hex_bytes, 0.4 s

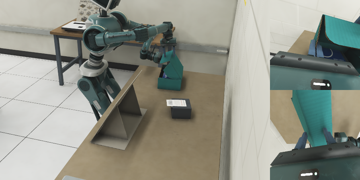R 254 744 1976, 14 99 -3, -97 14 20, 55. L 278 823 2088, 97 10 -23, -23 1 -97, 2. Base. Camera 1757, 1 46 89, 100 -1 0

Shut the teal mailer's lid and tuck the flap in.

8007BC8BB809807810A74800800800800800800FFF800800800
